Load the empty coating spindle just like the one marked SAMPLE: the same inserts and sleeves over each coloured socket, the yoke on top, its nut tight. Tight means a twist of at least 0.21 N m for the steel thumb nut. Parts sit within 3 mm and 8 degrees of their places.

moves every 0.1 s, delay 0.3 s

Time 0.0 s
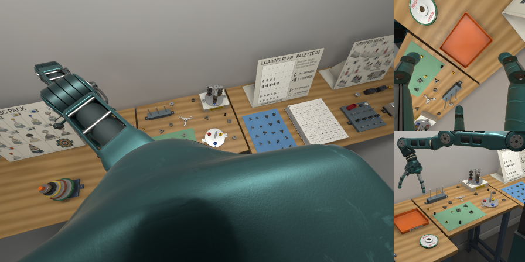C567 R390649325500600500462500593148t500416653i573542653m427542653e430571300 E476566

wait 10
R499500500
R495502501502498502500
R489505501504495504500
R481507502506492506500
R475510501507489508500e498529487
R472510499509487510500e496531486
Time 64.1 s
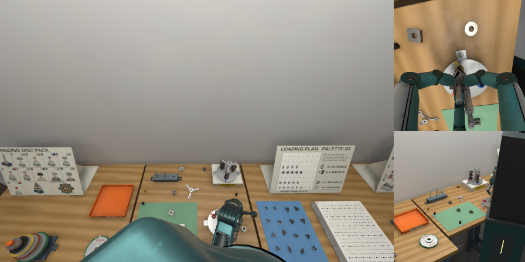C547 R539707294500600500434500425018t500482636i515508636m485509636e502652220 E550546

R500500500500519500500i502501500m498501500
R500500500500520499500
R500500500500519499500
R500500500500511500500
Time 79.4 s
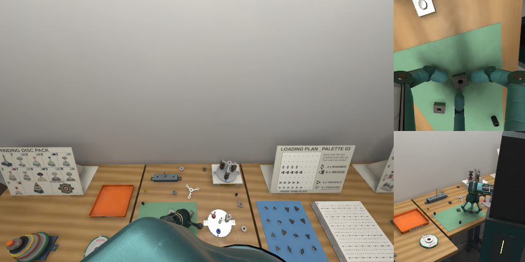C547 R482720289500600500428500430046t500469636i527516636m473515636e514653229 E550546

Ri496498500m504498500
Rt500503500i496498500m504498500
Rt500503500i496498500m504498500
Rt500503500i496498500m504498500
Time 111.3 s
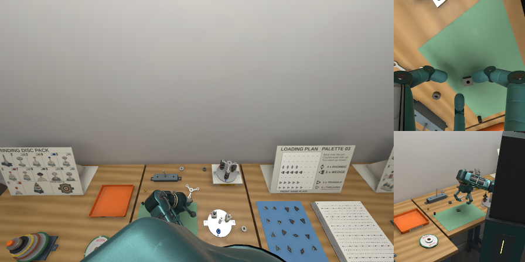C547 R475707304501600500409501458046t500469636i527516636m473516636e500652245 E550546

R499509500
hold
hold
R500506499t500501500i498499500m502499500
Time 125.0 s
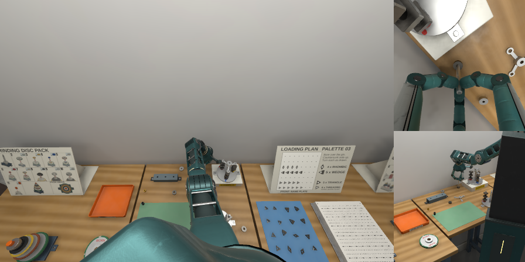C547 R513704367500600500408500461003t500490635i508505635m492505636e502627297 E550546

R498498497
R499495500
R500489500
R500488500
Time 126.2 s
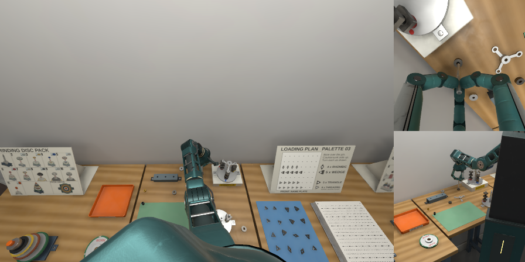C547 R509700362500600500408500461003t500490635i508505635m492505636e501633290 E550546

R485493462500503500500
R484493452500505500500
R488494446499505500500
R493495445499505500500
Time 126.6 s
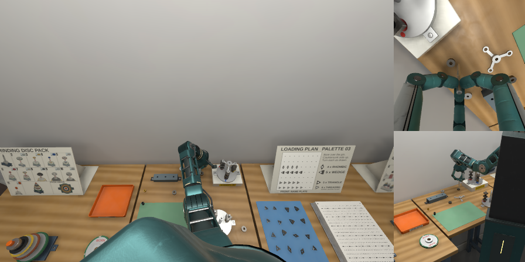C547 R505697355500600500407500463003t500490635i508505635m492505636e500638283 E550546

R499496445499505500500
R504496445499505501500
R511497446499505501500
R516498447499505500500
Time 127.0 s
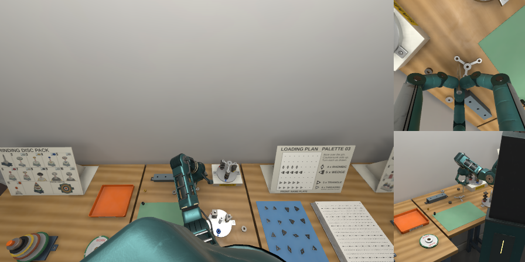C547 R500694334501600501405501470003t500490635i508505635m492505636e500647265 E550546

R522498449499505500500
R527499452499505500500
R532500456499505500500
R536501459499505500500
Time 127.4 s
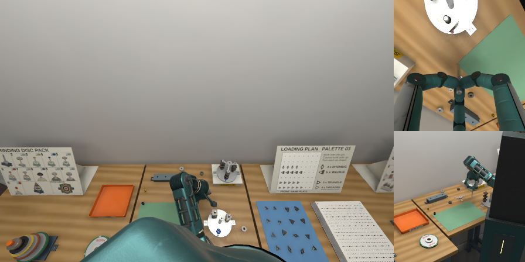C547 R503693310500600501403500477003t500490635i508505635m492505636e505653245 E550546

R536503466499504499500t500508495m512492489
R532504473500503499500
R522506483500502499500
R511508492
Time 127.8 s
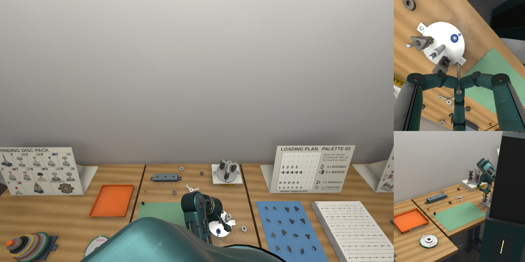C547 R516693291499600500401499484003t500490635i508505635m492505636e510653225 E550546

R504506498
R501502500500501500500
hold
hold
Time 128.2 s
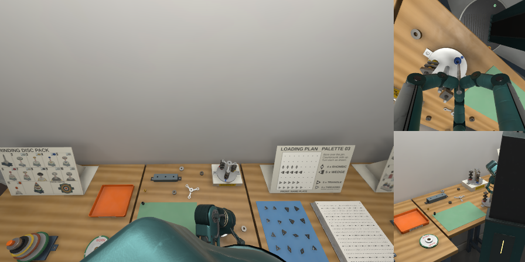C547 R525695282500600500401500487003t500490635i508505635m492505636e508651216 E550546

R502502500500500501500
R503505500500500502500
R502507501
R501508501
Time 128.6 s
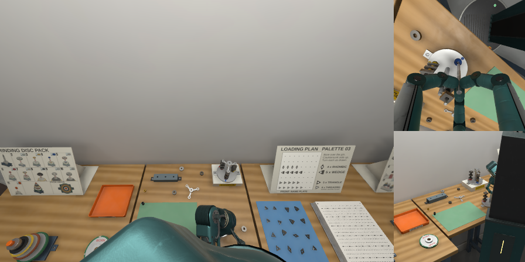C547 R526696282500600500401500488003t500490635i508505635m492505636e508651215 E550546

R500510500
R500511499
R500509499
R500506500
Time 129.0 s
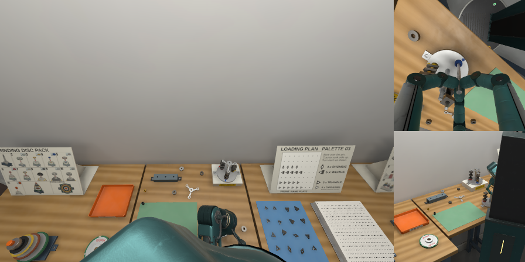C547 R526699282498600500401498488003t500490635i508505635m492505636e507651215 E550546

hold
hold
hold
R500501500t500504498i494496496m507496495
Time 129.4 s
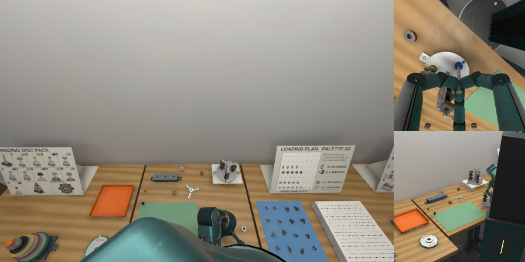C547 R526702282498600500401498488003t500490635i508505635m492505636e507651214 E550546

Rt500500501i499500500m501500500
Rt500499500i501500500m499500500
Rt500498500i502501500m498501500
Rt500498499i502501499m498501499
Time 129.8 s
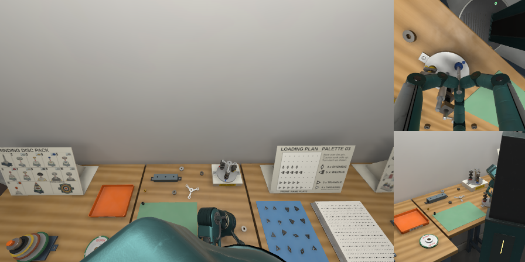C547 R526703282498600500401498488003t500489635i508505635m492505636e507651214 E550546

R500498500t500497499i502501499m498501499
R500490500500500499500t500492500i508504500m492504500
R498481501500499498500t500487501i512507501m488507501
R490474508500498498500t500487502i513507501m487507501
R481472516500497499500
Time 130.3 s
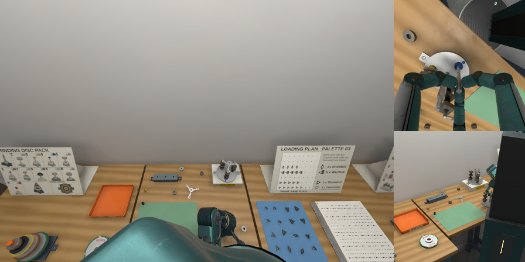C547 R526702282498600500401498488010t500486635i511506635m489506635e507651214 E550546

R471482525499497500500
R463495531499496500500
R460503533500495500500t500499499
R459507533500496501500
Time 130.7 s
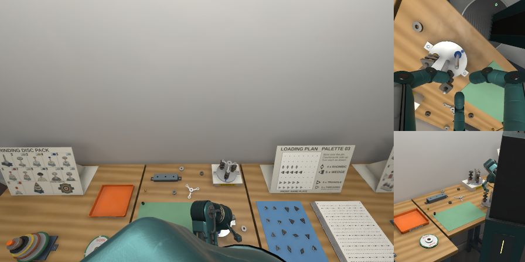C547 R521691287501600501401501485040t500472637i524514636m476514636e509652219 E550546

R460510532500498501500
R461512532500499501500
R461514532500500501500
R461516532500501501500
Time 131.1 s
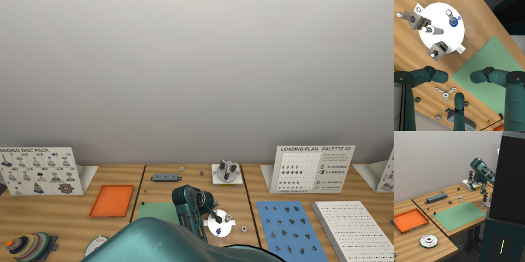C547 R504693301501600500402501479042t500470636i525514636m475515636e508653235 E550546

R462518531500502501500
R463519531501503501500
R464522529501503500500
R465524528500503500500
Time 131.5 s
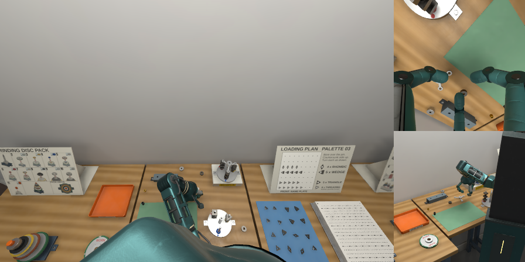C547 R488700315501600499402500480042t500470636i525514636m475515636e500651252 E550546

R471527524500503501500
R477527519
R487523510501501500500
R495516503501501500500
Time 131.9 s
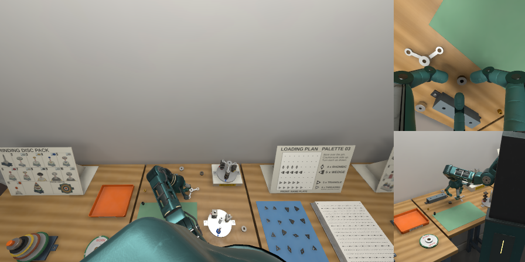C547 R473709329501600499401500485042t500470636i525514636m475515636e489645268 E550546

R500509499
R501503499
hold
hold
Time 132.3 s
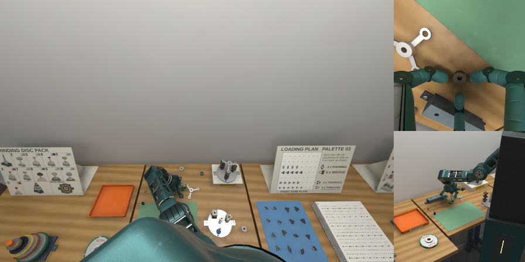C547 R468718332500600500401500486042t500470636i525514636m475515636e483638277 E550546

R501507500t500503500i498499500m502499500
R501513500t500506500i496498500m504498500
R500510500m504498500
R500504500t500504500i496498500m504498500
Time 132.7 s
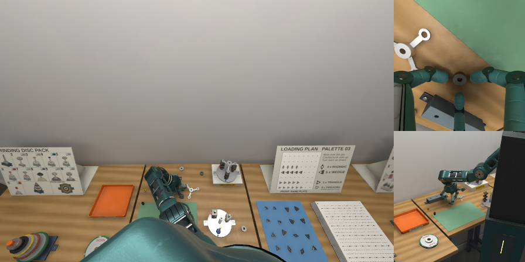C547 R468719333500600500401500486042t500470636i525514636m475515636e482638277 E550546

Ri496498500m504498500
Rt500502500i496498500m504498500
Rt500503500i496498500m504498500
Rt500503500i496498500m504498500
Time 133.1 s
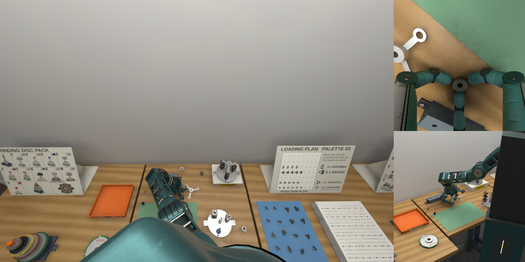C547 R468722332500600500401500487031t500477636i521512636m479512636e481636279 E550546

Rt500504500i500500501m502499500
Rt500501500i501500500m499500500
Rt500501499i497498498m503498498
Rt500502498i493496496m506496496
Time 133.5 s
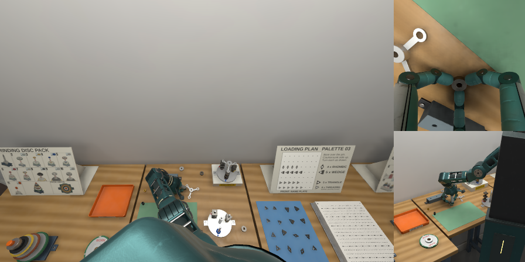C547 R468722332500600500401500486023t500480637i517510637m483510637e481636279 E550546

Rt500504497i491495495m509495495
hold
R500500500i493496496m507496496
hold
R500499500
R500496500
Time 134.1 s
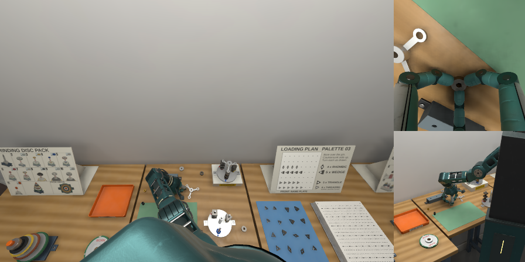C547 R468723332500600500401500486021t500480636i516509636m484509636e481636279 E550546

R500491500
R503482498
R508474494500499500500
R517469486500498500500
R526467478500497500500
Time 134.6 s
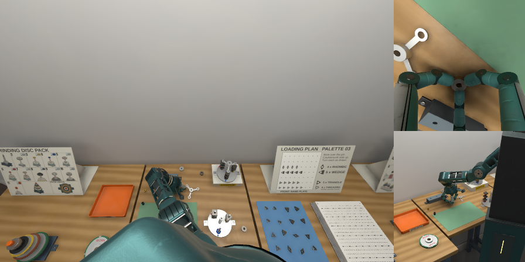C547 R468721332500600500401500486021t500480636i516509636m484509636e482637278 E550546

R533470472499497500500
R538474470499497500500
R539478469
R540480468500498499500
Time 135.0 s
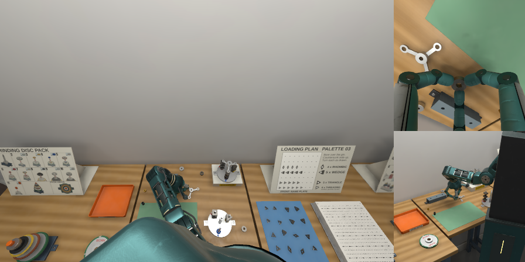C547 R475708327500600501401500484021t500480636i516509636m484509636e490645266 E550546

R541483467
R541485466499499500500
R541487466499499500500
R542488466
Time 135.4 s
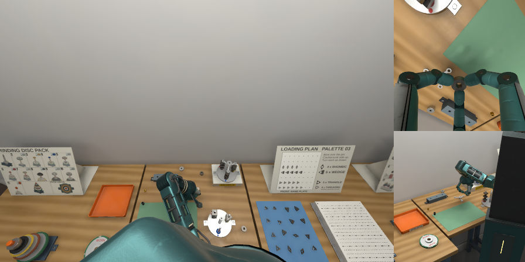C547 R490698313500600500402500480021t500480636i516509636m484509636e501652251 E550546

R542490466500499499500
R541492466
R538495469
R532498474
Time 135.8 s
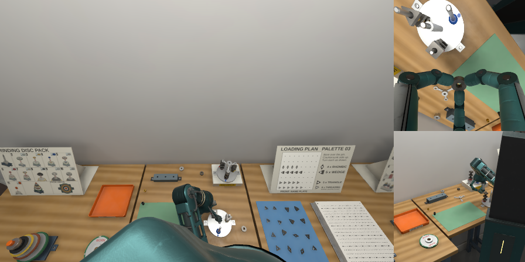C547 R508692298499600500402499479021t500480636i516509636m484509636e508653234 E550546

R521503482
R511506491
R504505497
hold
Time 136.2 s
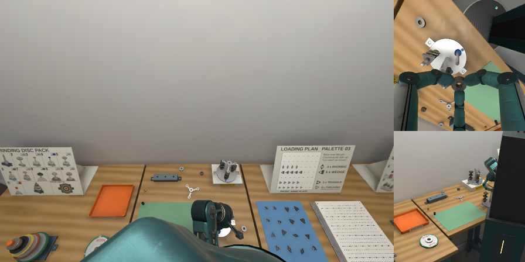C547 R523690285499600500402499478021t500480636i516509636m484509636e509652218 E550546

hold
R500500500
R500501500
R501507500
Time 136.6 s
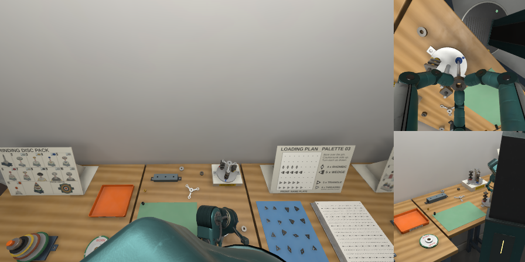C547 R526691282500600500402500478021t500480636i516509636m484509636e508651214 E550546

R501514501
R500515500
R500513500
R500514500
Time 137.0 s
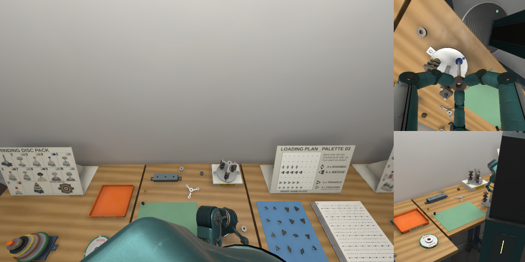C547 R527694282500600500402500478021t500480636i516509636m484509636e508651214 E550546

R500518500
R500526500
R500532500
R500529500
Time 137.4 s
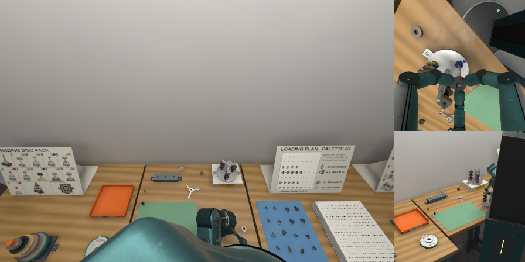C547 R527700282500600500402500478021t500480636i516509636m484509636e507651213 E550546

R500522500
R500515500
R500510500
R500505500
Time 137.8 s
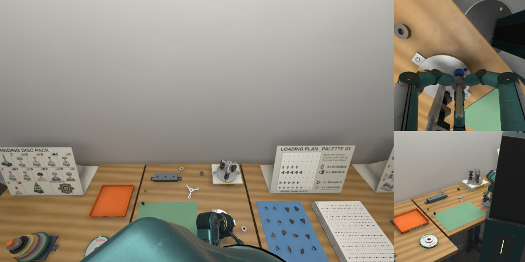C547 R527712282500600500402500478021t500480636i516509636m484509636e507650212 E550546

hold
hold
Rt500503498i495496496m505496496
R500501500t500501499i498498499m502499499
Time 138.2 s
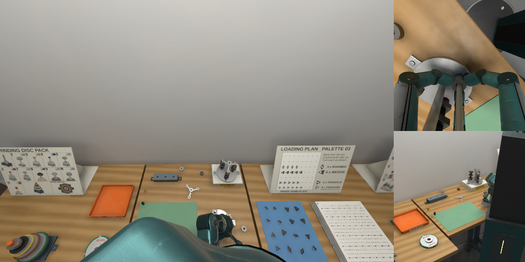C547 R527716282500600500402500478021t500480636i516509636m484509636e508650213 E550546

Rt500499500i501500500m499500500
Rt500499500
Rt500498500i501501500m499501500
R500497500t500498500i502501500m498501500
R500489500t500496500i504502500m496502500
R500479500t500497500
R500465499i503502500m497502500
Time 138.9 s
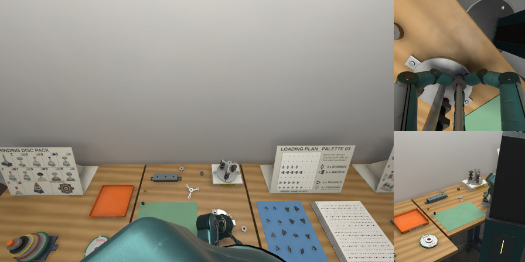C547 R527717282500600500402500478024t500479636i517510636m483510636e508650213 E550546

R499454500500499500500
R492455504500494500500
R484462508499489500500t500500501
R473476514499485500500
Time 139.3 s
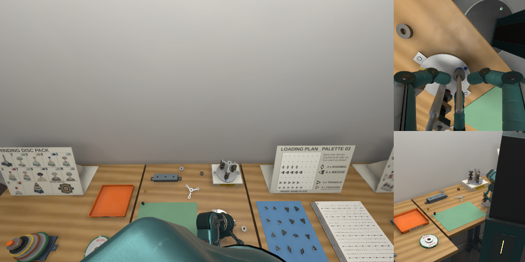C547 R527707282500600500402500478032t500475636i521512636m479512636e507650212 E550546

R464489518499483500500
R460497520500482501500
R459500520500481501500
R459502520500481501500
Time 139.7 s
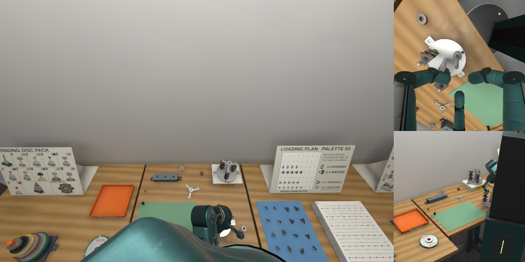C547 R520691286501600500406501465034t500475637i522513636m478512636e510651216 E550546

R459504520500481501500
R460505520500481501500
R460505520500481501500
R460506520500482501500
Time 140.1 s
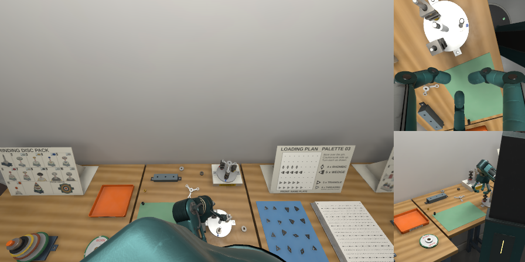C547 R503691294501600500420501440034t500475637i522513636m478513636e512653225 E550546

R460507520500481501500
R460507520500481501500
R460507520500481501500
R461508519501482500500
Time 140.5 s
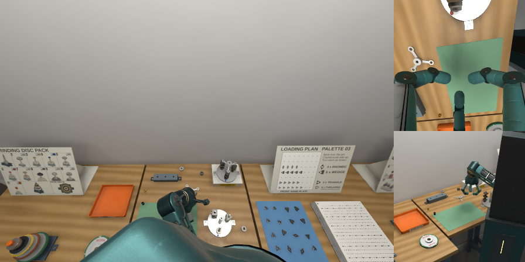C547 R486693303501600500439500421034t500475637i522513636m478513636e508653235 E550546

R461509519501482501500
R461510519500481501500
R461510519500481501500
R461511519501481501500
